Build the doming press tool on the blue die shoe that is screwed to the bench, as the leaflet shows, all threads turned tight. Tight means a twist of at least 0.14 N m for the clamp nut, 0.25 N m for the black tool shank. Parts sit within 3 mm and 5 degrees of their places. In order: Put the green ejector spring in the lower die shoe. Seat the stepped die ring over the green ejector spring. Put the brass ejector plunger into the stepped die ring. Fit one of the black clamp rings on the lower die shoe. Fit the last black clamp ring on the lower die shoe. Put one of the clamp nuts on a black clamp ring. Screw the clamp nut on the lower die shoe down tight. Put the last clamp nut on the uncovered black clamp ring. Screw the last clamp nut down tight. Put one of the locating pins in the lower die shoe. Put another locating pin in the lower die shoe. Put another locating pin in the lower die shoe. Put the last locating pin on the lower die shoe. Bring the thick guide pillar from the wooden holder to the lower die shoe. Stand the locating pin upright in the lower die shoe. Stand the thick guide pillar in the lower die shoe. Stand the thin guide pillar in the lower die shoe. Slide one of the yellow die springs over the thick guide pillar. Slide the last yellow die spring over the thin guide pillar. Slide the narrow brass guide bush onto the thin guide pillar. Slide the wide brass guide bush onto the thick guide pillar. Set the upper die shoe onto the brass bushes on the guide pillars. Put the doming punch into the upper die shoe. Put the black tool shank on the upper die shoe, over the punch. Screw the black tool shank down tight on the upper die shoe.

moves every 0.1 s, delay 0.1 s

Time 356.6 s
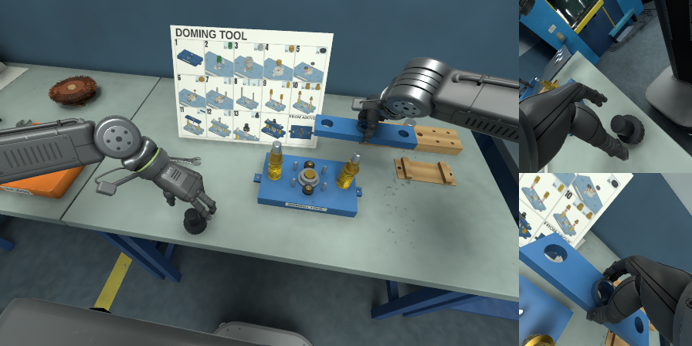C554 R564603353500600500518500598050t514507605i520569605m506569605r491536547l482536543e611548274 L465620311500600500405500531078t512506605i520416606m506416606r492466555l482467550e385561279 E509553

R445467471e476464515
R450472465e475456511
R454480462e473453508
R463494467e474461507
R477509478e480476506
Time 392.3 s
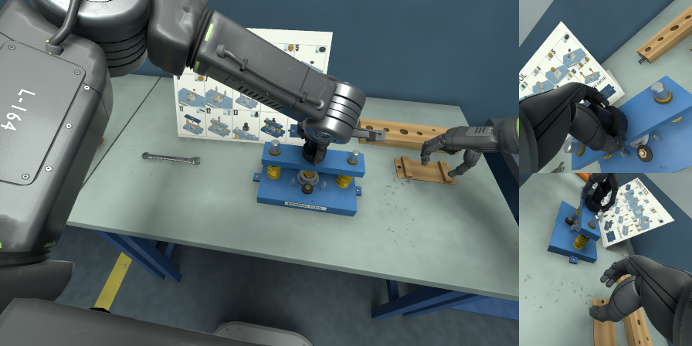C554 R600607326500600500427500569040t512513605i520565605m505566605r492534556l482533550e628550240 L534604338501600500495500400057t513496605i520426605m505426606r492466556l482467550e463527312 E509553

L499499498
hold
Lt500496500i500505500m500504500r500500499
Li500506500m500505500
Lt499496500i500506500m500505500
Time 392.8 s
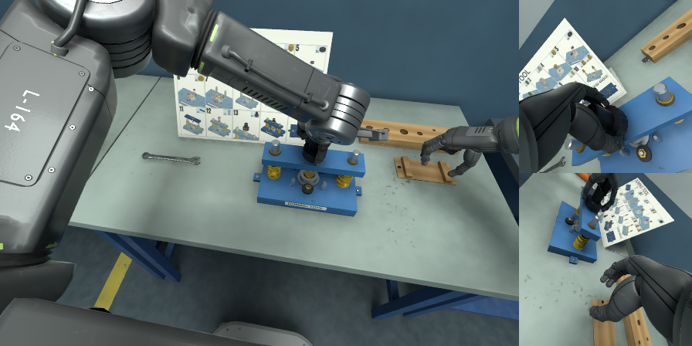C554 R600607326500600500427500569040t512513605i520565605m505566605r492534556l482533550e629550240 L535604337500600500497500400052t513494605i520429605m505428606r492466556l482467550e464527312 E509553

Lt499496500i500505500m500505500
Lt500501500i500502500m500501500
Lt500495500i499502500m500503499l500500499
Lt501487499i499505500m500506499r500500497l500500498
Lt501481498i499509499m500509498
L499499499500507501500l501500498
L499500499500527501500t501481497i499511498m499511497r500500498l501500498e476507506
L499500499500549500500r500500498
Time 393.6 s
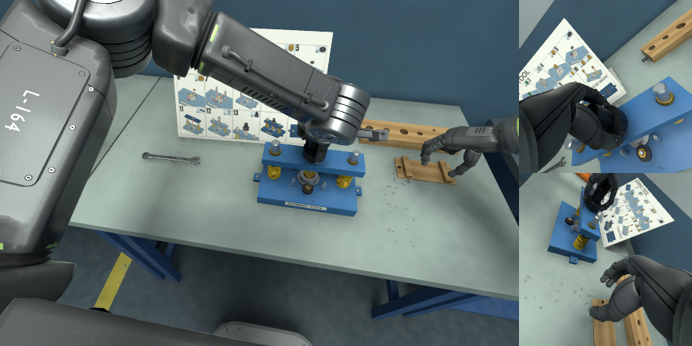C554 R600607326500600500427500569040t512513605i520565605m505566605r492534556l482533550e629550240 L535604337500600500496500400045t513490605i520433605m505432605r492466554l482467548e464527312 E509553

L499500499500566500500i499510499m500510498r500500498l500500498
L498500499500571500500r500500498l500500498
L498500499500569500500
L498499500500563499500t499481497r500500498l500500498
L499499501500560499500
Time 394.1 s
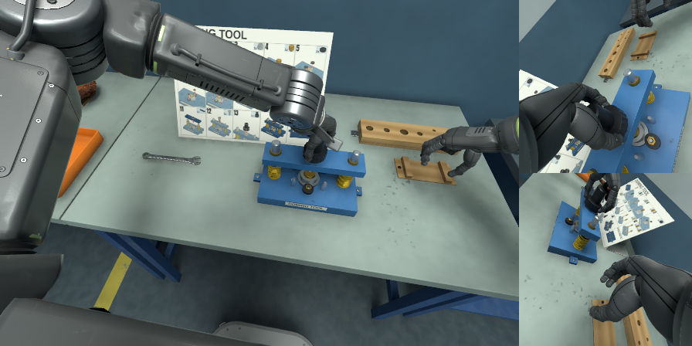C554 R600607326500600500427500569040t512513605i520565605m505566605r492534556l482533550e629550240 L535604337498600499425498434045t514490605i520433605m505432605r492466551l482467545e448531315 E509553

L499499501500559498500e486552509
L499499501500561498500t498481497r500499498l500499499
L499500501499566498500
L499500500499565498500e530542505
L499499499498549498500
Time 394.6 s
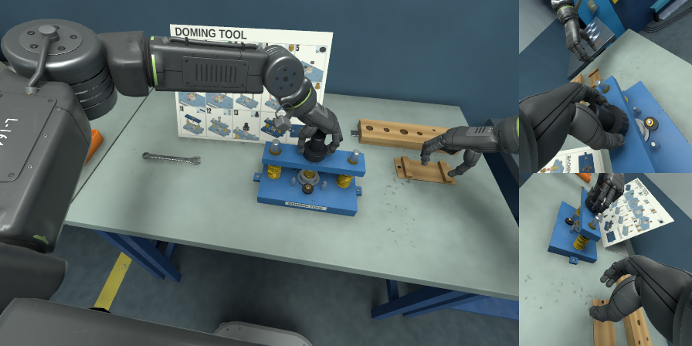C554 R600607326500600500427500569040t512513605i520565605m505566605r492534556l482533550e629550240 L535604338498600501401498511045t515491605i520433605m505433605r492465549l482466543e444548318 E509553

L499499498t496481497r500499498l500499499
hold
hold
L499499499500501500500
Lt495481497
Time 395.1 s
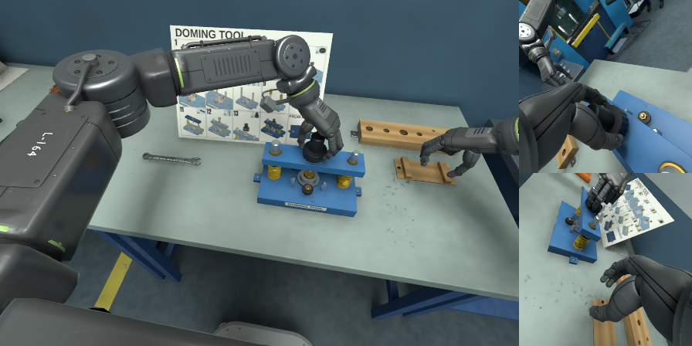C554 R600607326500600500427500569040t512513605i520565605m505566605r492534556l482533550e629550240 L534605338500600500414500552045t515491605i520434605m505433605r492464547l482465542e450555318 E509553

hold
Lt495482497m500508498
L500499499500498500500t498491499i500504499m500504499
L500499499500494500500t501500500i500499500m500501500
L499499500500480501500t500501500m500499500
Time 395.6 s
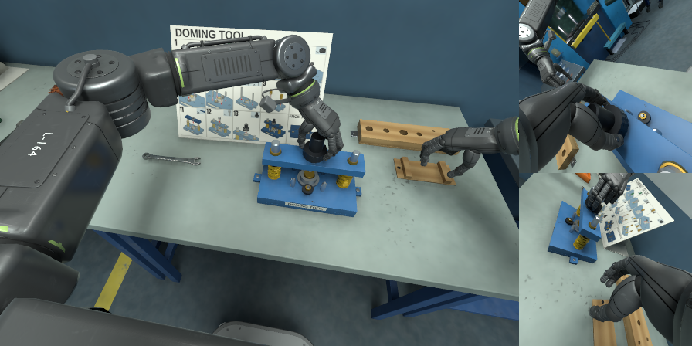C554 R600607326500600500427500569040t512513605i520565605m505566605r492534556l482533550e629550240 L534605338500600500414500552045t514491605i520433605m505433605r492464547l482465542e450555318 E509553

L499499500500460501500t500501500i499498500m500498500e477478498
L498499499500444500500t499502500i499499500m500497500
L498499498500438499500t500503500i500497500m500496500
L498498497500439498500t499503500i500495500m500496500r500502502l500501501e500438490
L499498496500442498500t499501500i500496500r500502505l500502504e513443489
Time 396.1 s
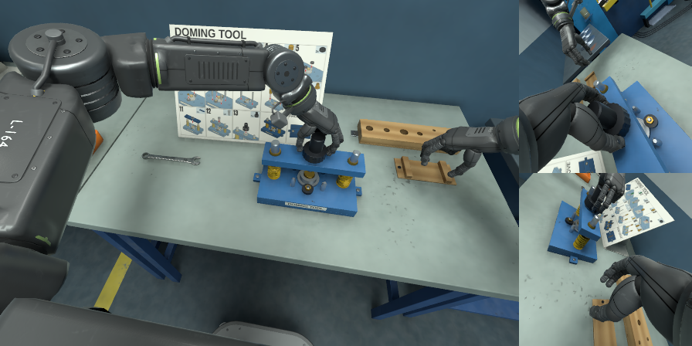C554 R600607326500600500427500569040t512513605i520565605m505566605r492534556l482533550e629550239 L534604338498600501400498502052t514494605i520430605m505429605r492464547l482465542e443545317 E509553

L499499497500444499500i500498500r500500504
L499499498500441499500t499499500r500500503l501501505
L499499499501436499500
L500498500502431499500r500500502l501500503e541493497
L500498500502429499500r500500502
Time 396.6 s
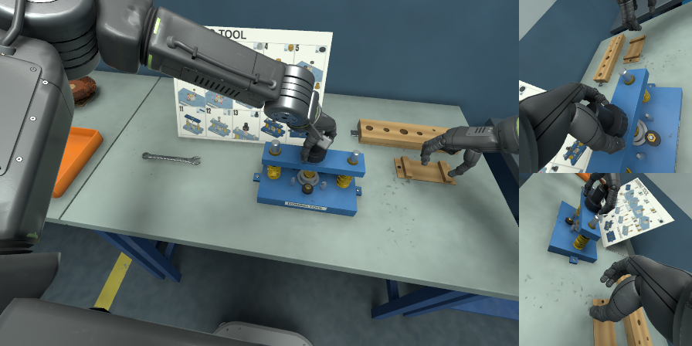C554 R600607326500600500427500569040t512513605i520565605m505566605r492534556l482533550e629550240 L534604337499600498430498428056t513495605i520426605m505427605r492466552l482467548e449528314 E509553

L500498500502441500500l500500501
L500498499502463500500r500500502
L499499498501482501500
Lr500501502
L499500498500498501500
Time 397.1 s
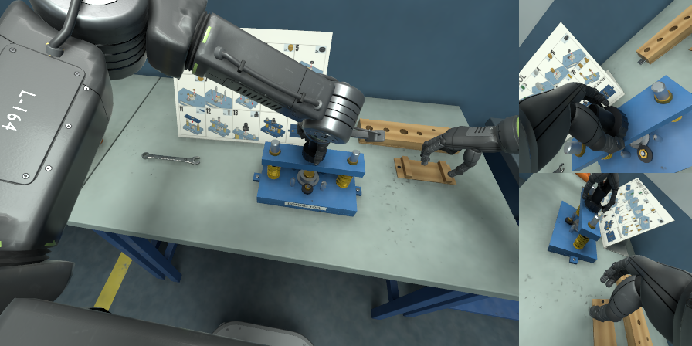C554 R600607326500600500427500569040t512513605i520565605m505566605r492534556l482533550e628550240 L534604338501600500493500400056t513495605i520426605m505427605r492466555l482467550e462528313 E509553

hold
hold
Lm500501500
Lt499495500i500505500m500505500r500500499
hold
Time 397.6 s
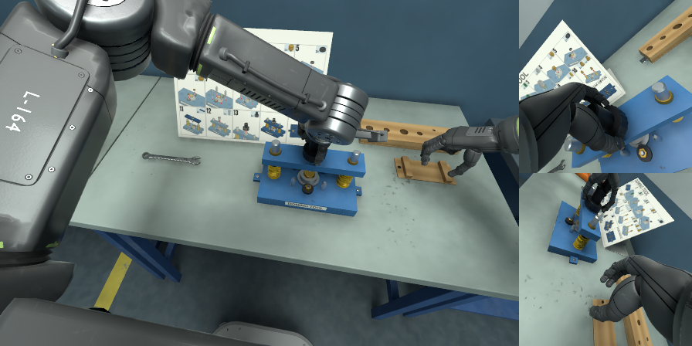C554 R600607326500600500427500569040t512513605i520565605m505566605r492534556l482533550e629550240 L535604337500600500494500400055t513495605i520426605m505427605r492467556l482467550e464528313 E509553

Lt500495500i500505500m500505500
Lt500501500i500505500m500502500
Li500505500m499500500
Lt500498500i500501500m500501500
Lt501490499i499503499m500505499r500500499l500500499
Lt501483498i499507499m500508498r500500497l500500498
Lt501481498i499509499m500509498l501500498
L499499499i499509499l501500498
L499499499500515500500t501481497i499511499m500510498r500500497l501500498
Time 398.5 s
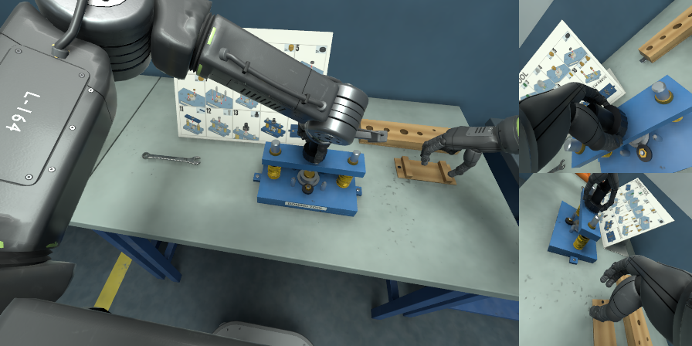C554 R600607326500600500427500569040t512513605i520565605m505566605r492534556l482533550e629550240 L535604337500600500494500400046t512491604i520433605m505432605r492466554l482467548e464528313 E509553

L499499499500537500500e468509507
L499499499500558500500i499510499l500500498
L498499499500569500500
L498500499500570500500r500500498l500500498
L498499499500567500500
